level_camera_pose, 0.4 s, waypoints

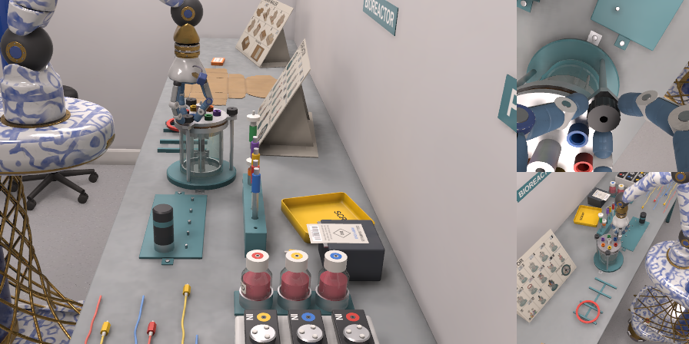R -159 473 1379, -1 100 -1, -100 -1 4, 30, tips 0 -22 147, 20 12 147, -20 11 147. Base. Camera 668, 1 41 91, 100 -3 0
R460618595499600499400499504030t500500500i500500500m500500500 B500500500

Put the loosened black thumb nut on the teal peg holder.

R460618595499600499403499526031t500499500
